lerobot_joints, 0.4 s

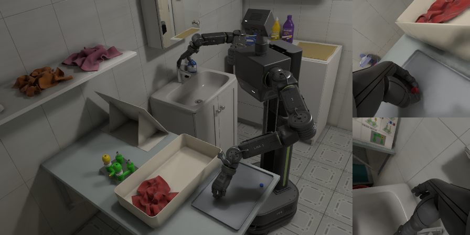R joints 92 130 -82 127 -100 64 -155, 274 -536 206, 0 0 -100, 90 -43 0, 81, tips 13 -10 103, 18 89 104, 3 90 105, -11 90 102, -24 88 86. L joints 77 70 -99 94 48 -48 66, 549 424 25, 0 0 -100, -93 -36 0, 11, tips 13 -27 105, 20 -50 106, 5 -52 106, -8 -34 53, -17 -33 48. Torso joints 743. Base. Camera 946 1211 1038, -25 -79 -55, -92 37 -11
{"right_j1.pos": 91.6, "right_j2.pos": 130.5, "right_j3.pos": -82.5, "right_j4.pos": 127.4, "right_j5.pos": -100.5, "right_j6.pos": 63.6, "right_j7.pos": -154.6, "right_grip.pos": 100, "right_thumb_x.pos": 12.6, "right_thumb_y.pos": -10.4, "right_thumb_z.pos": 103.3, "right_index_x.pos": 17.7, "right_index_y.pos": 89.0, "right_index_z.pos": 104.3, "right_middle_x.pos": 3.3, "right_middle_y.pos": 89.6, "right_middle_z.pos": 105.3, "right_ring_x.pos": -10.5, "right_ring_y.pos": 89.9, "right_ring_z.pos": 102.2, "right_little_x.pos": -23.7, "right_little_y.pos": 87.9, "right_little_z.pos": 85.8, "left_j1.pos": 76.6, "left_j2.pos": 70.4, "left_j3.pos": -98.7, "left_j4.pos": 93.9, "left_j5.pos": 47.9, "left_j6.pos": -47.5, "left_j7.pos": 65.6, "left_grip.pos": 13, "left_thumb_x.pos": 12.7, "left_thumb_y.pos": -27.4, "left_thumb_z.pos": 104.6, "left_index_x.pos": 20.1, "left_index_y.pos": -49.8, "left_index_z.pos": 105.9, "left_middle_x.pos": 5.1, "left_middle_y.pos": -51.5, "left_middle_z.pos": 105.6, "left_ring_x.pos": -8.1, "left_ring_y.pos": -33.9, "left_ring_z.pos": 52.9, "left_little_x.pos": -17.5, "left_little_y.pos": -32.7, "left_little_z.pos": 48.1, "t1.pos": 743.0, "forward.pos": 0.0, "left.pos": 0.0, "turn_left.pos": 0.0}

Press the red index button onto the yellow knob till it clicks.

{"right_j1.pos": 91.6, "right_j2.pos": 130.4, "right_j3.pos": -82.1, "right_j4.pos": 127.3, "right_j5.pos": -100.2, "right_j6.pos": 63.9, "right_j7.pos": -154.6, "right_grip.pos": 100, "right_thumb_x.pos": 12.5, "right_thumb_y.pos": -10.3, "right_thumb_z.pos": 103.3, "right_index_x.pos": 17.8, "right_index_y.pos": 89.0, "right_index_z.pos": 104.3, "right_middle_x.pos": 3.3, "right_middle_y.pos": 89.6, "right_middle_z.pos": 105.3, "right_ring_x.pos": -10.6, "right_ring_y.pos": 89.9, "right_ring_z.pos": 102.2, "right_little_x.pos": -23.7, "right_little_y.pos": 87.8, "right_little_z.pos": 85.8, "left_j1.pos": 83.8, "left_j2.pos": 68.4, "left_j3.pos": -100.4, "left_j4.pos": 93.5, "left_j5.pos": 52.7, "left_j6.pos": -52.3, "left_j7.pos": 63.2, "left_grip.pos": 0, "left_thumb_x.pos": 13.7, "left_thumb_y.pos": -33.8, "left_thumb_z.pos": 103.1, "left_index_x.pos": 19.5, "left_index_y.pos": -45.6, "left_index_z.pos": 104.9, "left_middle_x.pos": 5.0, "left_middle_y.pos": -49.1, "left_middle_z.pos": 104.8, "left_ring_x.pos": -8.1, "left_ring_y.pos": -34.0, "left_ring_z.pos": 51.3, "left_little_x.pos": -16.9, "left_little_y.pos": -32.7, "left_little_z.pos": 46.5, "t1.pos": 741.2, "forward.pos": 0.0, "left.pos": 0.0, "turn_left.pos": 0.0}
